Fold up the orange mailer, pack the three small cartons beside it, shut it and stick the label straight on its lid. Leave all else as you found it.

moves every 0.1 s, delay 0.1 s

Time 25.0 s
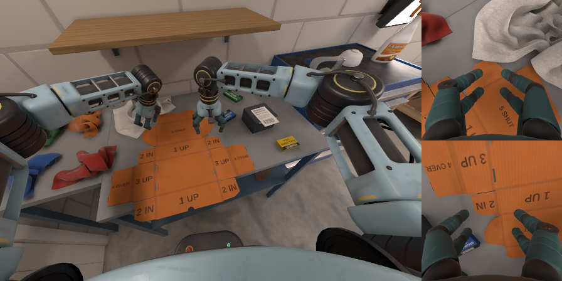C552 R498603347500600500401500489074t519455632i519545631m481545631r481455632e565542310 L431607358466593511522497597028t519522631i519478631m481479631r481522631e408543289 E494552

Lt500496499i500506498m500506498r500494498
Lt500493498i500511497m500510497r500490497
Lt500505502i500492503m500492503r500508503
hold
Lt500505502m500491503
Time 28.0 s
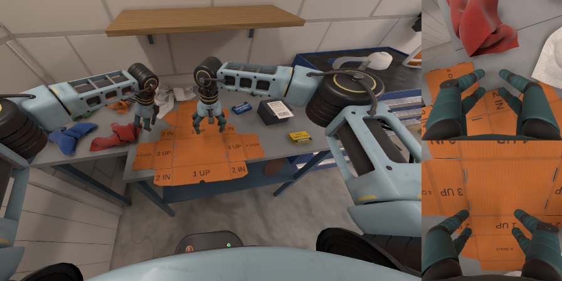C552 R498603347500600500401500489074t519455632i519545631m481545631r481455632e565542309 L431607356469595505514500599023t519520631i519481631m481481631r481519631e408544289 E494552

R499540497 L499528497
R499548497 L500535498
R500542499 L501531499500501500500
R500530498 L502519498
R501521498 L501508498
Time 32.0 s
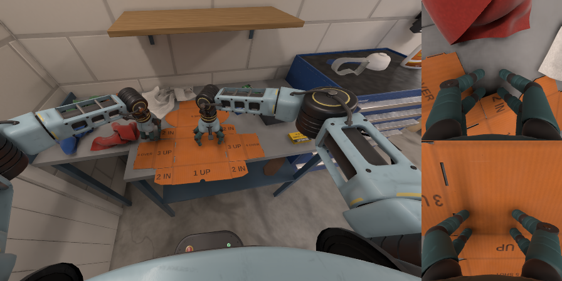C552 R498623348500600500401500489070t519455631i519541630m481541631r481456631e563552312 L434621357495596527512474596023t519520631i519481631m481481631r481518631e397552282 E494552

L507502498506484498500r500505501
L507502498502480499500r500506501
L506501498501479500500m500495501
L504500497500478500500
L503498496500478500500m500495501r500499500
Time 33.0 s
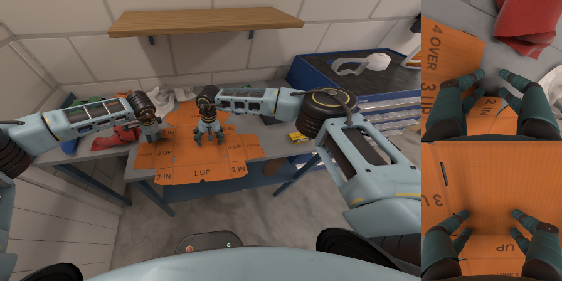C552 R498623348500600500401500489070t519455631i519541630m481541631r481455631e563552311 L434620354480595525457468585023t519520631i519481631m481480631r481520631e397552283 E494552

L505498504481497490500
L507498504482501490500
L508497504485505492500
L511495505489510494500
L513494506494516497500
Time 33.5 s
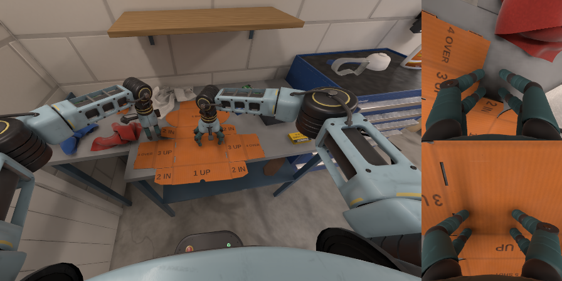C552 R498623348500600500401500489070t519455631i519541630m481541631r481455631e564552311 L435619354492600500456496590023t519520631i519481631m481482631r481520631e404553287 E494552

L517493507498519499500m500494501
L520493506500521500500
L527493506500518500500m500493502
L532491506500514500500m500496501
L537493506500508500500m500499500
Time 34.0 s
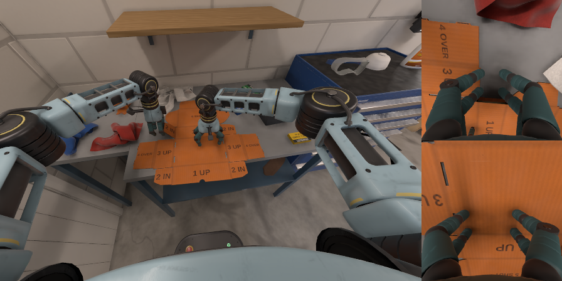C552 R497623348500600500401500489070t519455631i519541630m481541631r481455631e563552311 L443615357493600498483501599023t519520631i519481631m481476632r481520631e409553291 E494552

L540497505m500502500
L539503504m500504499
L534511503m500504499
L527517503m500504499
L520521503m500504499
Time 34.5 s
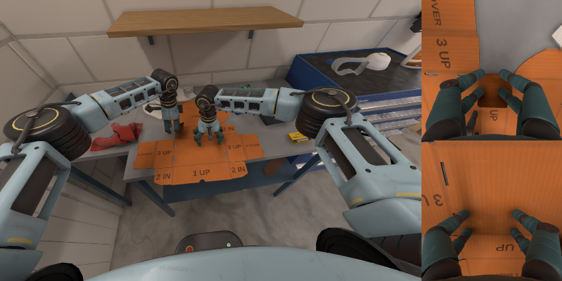C552 R497623348500600500401500489070t519455631i519541630m481541631r481455631e563552311 L459616359493600498488501599023t519520631i519481631m481479631r481520631e421553295 E494552

L513518502
L506511501
L499499500501501500500m500500501
L492490499m500499501
L482482498
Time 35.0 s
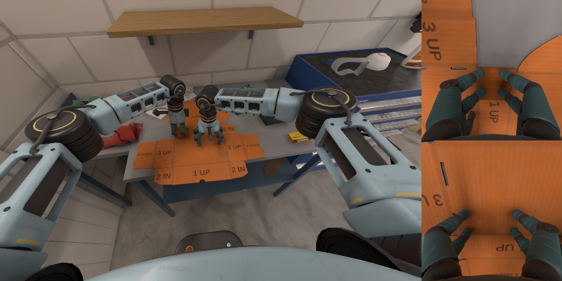C552 R498623348500600500401500489070t519455631i519541630m481541631r481455631e563552311 L463620360493600499488500599023t519520631i519481631m481482631r481519631e426556297 E494552

L473479497
L467484496m500499500
L464490496
L470496497
L482499498
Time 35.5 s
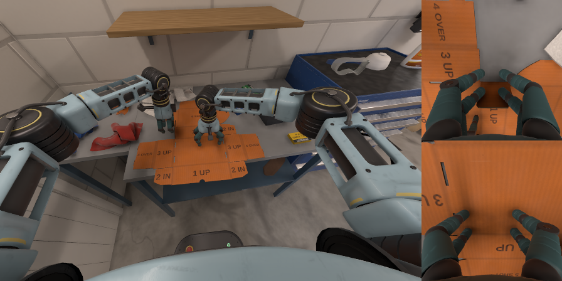C552 R498623348500600500401500489070t519455631i519542630m481542631r481456631e563552311 L450613358493600500488500599023t519520631i519481631m481480631r481520631e416552294 E494552

hold
hold
hold
hold
hold
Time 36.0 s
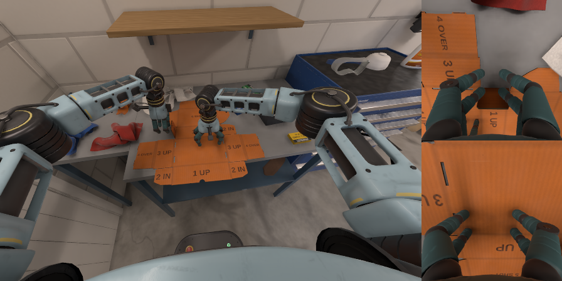C552 R497623348500600500401500489070t519455631i519541630m481542631r481455631e563552311 L447613358493600499488500599023t519520631i519481631m481480631r481520631e412552292 E494552

hold
L500501500
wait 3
L495500479502500500500t500506500i500494500m500494500r500506500
L492500458505500500500
L497500445508500499500t500508500i500492500m500492500r500508500
L506501444508500499500
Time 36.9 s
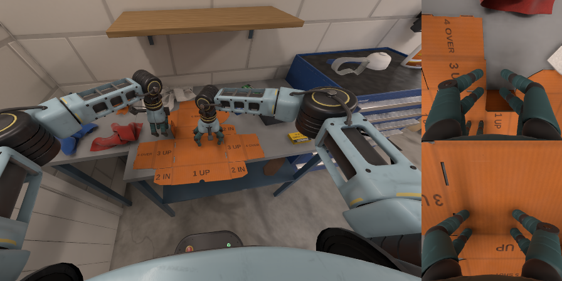C552 R497623347500600500401500489070t519456631i519542630m481542631r481456631e562552311 L445613351493600502488497599031t519524631i519477631m481477631r481523631e405551288 E494552

L518501449507501499500t500506500i500494500m500494500r500506500e474497479
L525501453507501499500t500505500i500494500m500495500r500505500e485496487
L530501456507501499500t500505500i500494500m500494500r500506500
L531501457507500499500t500505500i500494500m500494500r500506500
L531500459507500499500t500505500i500494500m500494500r500506500
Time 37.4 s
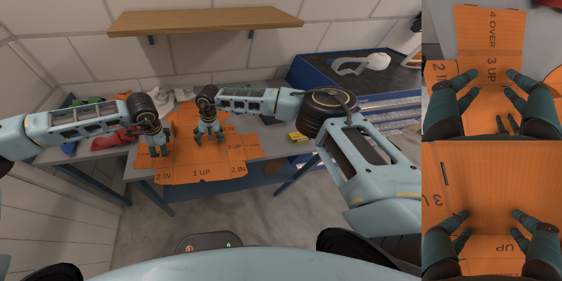C552 R498623348500600500401500489070t519455631i519541630m481541631r481455631e563552311 L453613329494599516489483598047t519532631i519469631m481469631r481531631e393550279 E494552

L531500460507501499500t500505500i500495500m500495500r500506500
L531499460507501499500t500505500i500495500m500495500r500506500
L531499461507501499500i500496500r500504500
L530502463507500499500
L527507468506501499500e520504516
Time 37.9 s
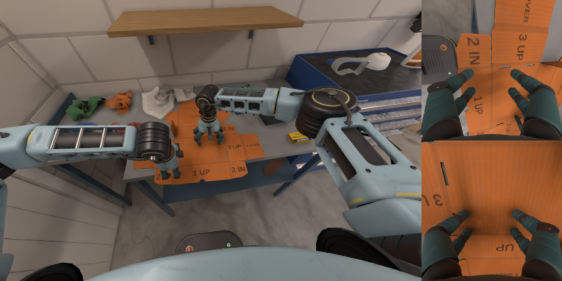C552 R498623348500600500401500489070t519455631i519541630m481541631r481455631e563552311 L467613311495596528490471595062t519539631i519461631m481461631r481539631e395551281 E494552

L519519480505501499500
L511529493504500500500
L504532504503500500500
L501527509
L499517508
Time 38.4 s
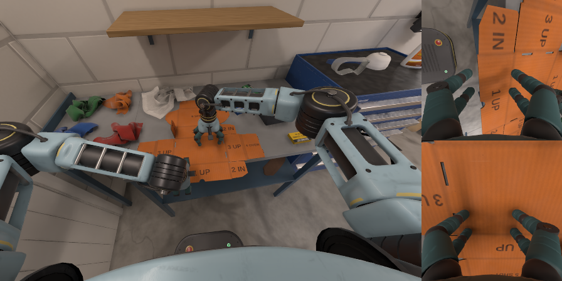C552 R497623348500600500401500489070t519455631i519541630m481541631r481455631e563552311 L475622303496593536490463592064t519540631i519460631m481461631r481540631e403556287 E494552

L499507505
L499498506
L499492509
L500487510
L500484509
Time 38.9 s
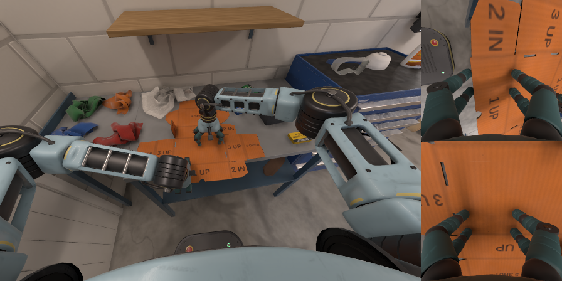C552 R497623348500600500401500489070t519455631i519541630m481541631r481455631e563552311 L475625307496593537490463592064t519540631i519460631m481461631r481540631e403557286 E494552

L499480510
L499477513
L499475517i500505500e498483500
R501509499 L499474522499500500500m500507500
L498476529498500500500i500508500m500509500
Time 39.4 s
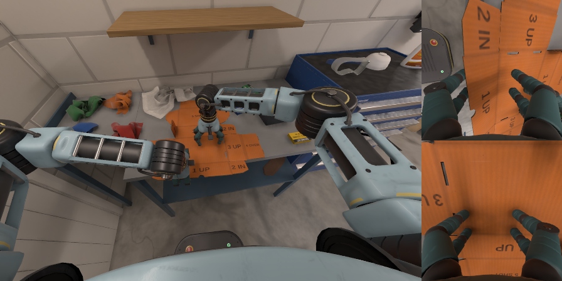C552 R498623348500600501401500489070t519455631i519542630m481542631r481455631e563552311 L474616311496593537490463592069t519540631i519454631m481454631r481540631e402552286 E494552

L497480534497499500500i500509500m500510500
L497486537497499499500i500509500m500510500
L496492539497500499500i500508500
L496501539497500499500i500508500m500509500
L497508538495500500500
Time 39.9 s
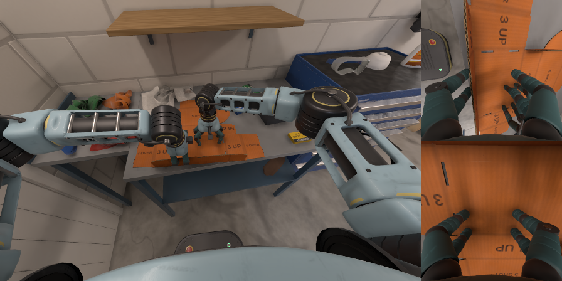C552 R497622348500600500401500489070t519456631i519542630m481542631r481455631e563552311 L473607325497595532490468594065t519540631i519459631m481459631r481540631e402548287 E494552

L497513533494500500500
L498516526495500499500
L498512516497500499500
L499506507i500504500m500504500r500499500
L500498495502499500500t500493499i500513499m500513499r500489499
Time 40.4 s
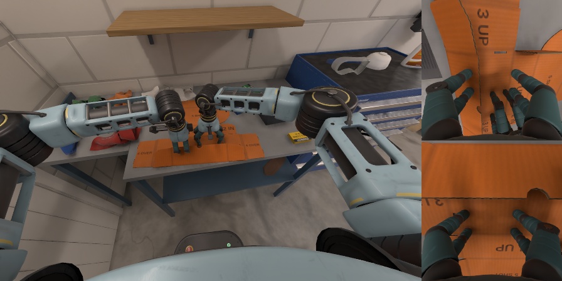C552 R497622348500600501401500489070t519456631i519542630m481542631r481456631e563552312 L472612337498597523490477597064t519540631i519460631m481459631r481540631e406550289 E494552

L502491483504499501500t500485498i500525497m500525497r500477497
L503488473504500501500t500476495i500537491m500537491r500465491
L504488467504500501500t500478495i500534489m500535489r500468490
L504494465503500500500t500508502i500487502m500488502r500513502e491492494
L504500464502500500500i500472506m500473506r500524506e492495495
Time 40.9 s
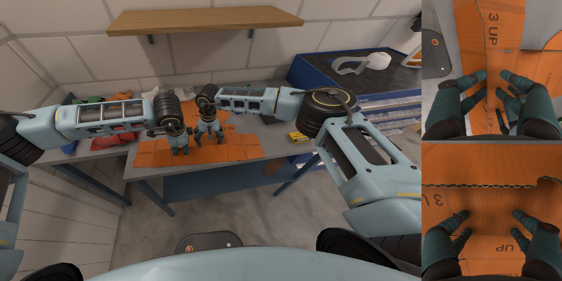C552 R497622348500600500401500489071t519456631i519542630m481542631r481455631e563552311 L472608329497596527490473596012t519518627i519490625m481489625r481509625e403549287 E494552

L503507465i500465507m500469507
L503510467i500485502m500482502
L503508478i500499500m500497500
L502504489m500503499
Li500504500m500505500
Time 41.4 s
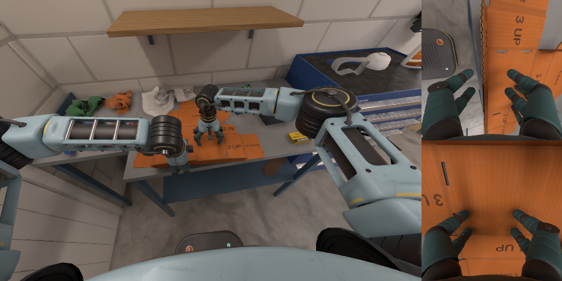C552 R498623348500600500401500489071t519456631i519542630m481542631r481455631e563552311 L474610315497596529490471595055t519533631i519462631m481462632r481532631e401549286 E494552

Lm500504500
hold
L496501500i500501500
L479506500
L459511499499501500500
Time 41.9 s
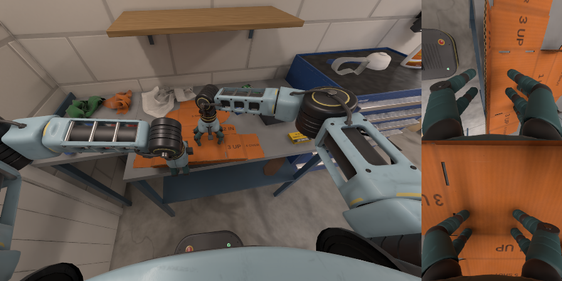C552 R497623348500600500401500489071t519456631i519542630m481542631r481455631e563552311 L473611314497596528490471595051t519533631i519466631m481467631r481533631e401549286 E494552

L445514499498501500500
L441515499
L447516502498501500500
L455515508
L469512517499500501500
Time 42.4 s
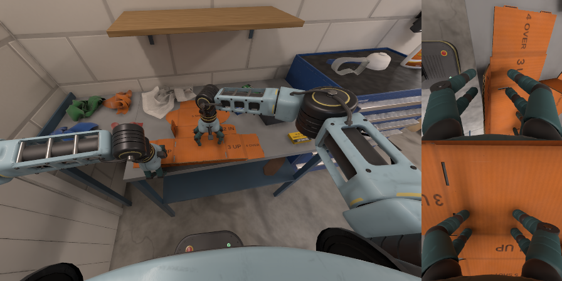C552 R498623348500600500401500489071t519456631i519542630m481542631r481455631e563552311 L450617314498596526491474596051t519533631i519466631m481467631r481533631e384552269 E494552

L482507525e501498501
L494503532499500501500
L502500535498500500500
L510498535495500500500
L518497533493499500500
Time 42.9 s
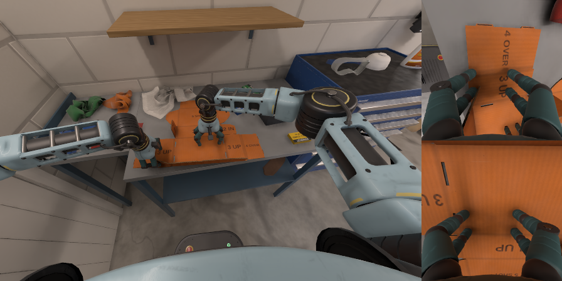C552 R498623348500600500401500489071t519456631i519542630m481542631r481455631e563552311 L444620326498597523491477597051t519533631i519466631m481465631r481533631e384552268 E494552

L526497528491500499500
L531499521490500499500
L534501512489500499500m500502500
L535503504488499499500
L532504496490500499500m500502499
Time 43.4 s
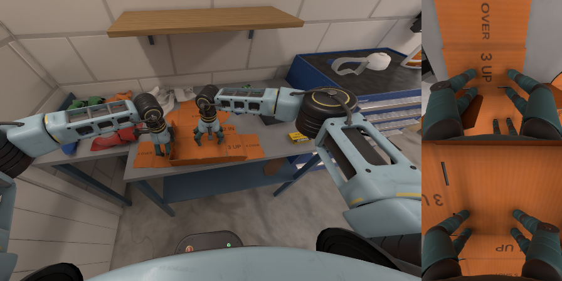C552 R498623348500600500401500489071t519456631i519542630m481542631r481455631e563552311 L456620336499600507491492599051t519533631i519466631m481467631r481533631e397552283 E494552

L527503490492500499500
L522503485494500499500
L519502484495500499500
L512502489m500499500
L505501496498500500500m500498501
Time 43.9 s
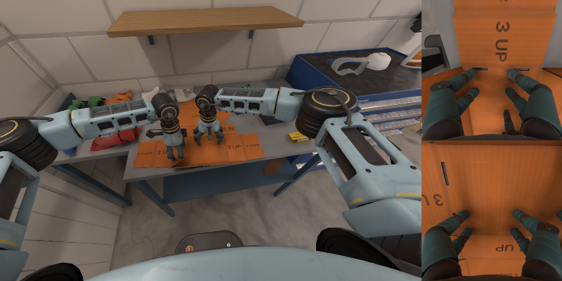C552 R498623348500600500401500489071t519456631i519542630m481542631r481455631e563552311 L467621331500600496491504600051t519533631i519466631m481470630r481533631e405554288 E494552

L494500506m500497501
L484498514m500496501
L477497517503500500500m500496501
L473496515506500501500
L469494509507499501500e480492487
